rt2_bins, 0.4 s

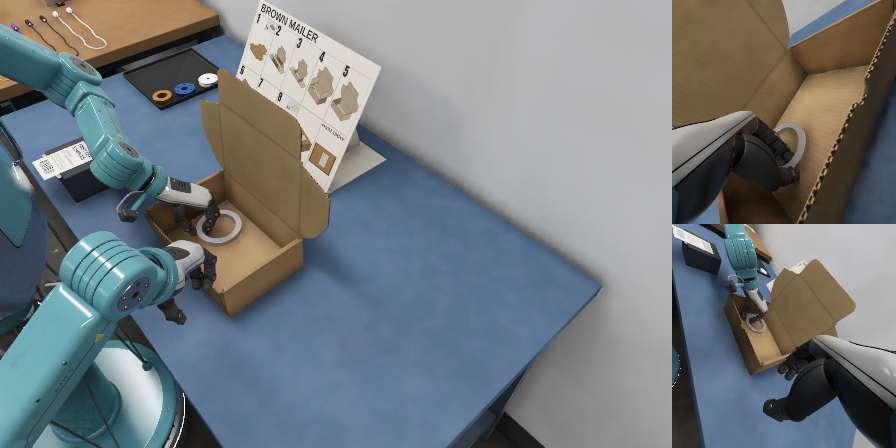R 358 -298 998, 1 0 -100, 64 77 0, 43, tips 15 18 125, 21 76 125, 4 76 125. L 407 5 818, 3 0 -100, -100 9 -3, 9, tips 14 -30 124, 20 -54 125, 5 -55 126. Base. Camera 390 -754 1597, 26 63 -73, 92 -38 0

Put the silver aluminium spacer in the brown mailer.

0 128 128 128 128 128 128 141 128 128 128 128 128 128 128 128 128 128 128 128 128 128 128 188 128 134 128 128 118 128 128 120 128 128 128 128
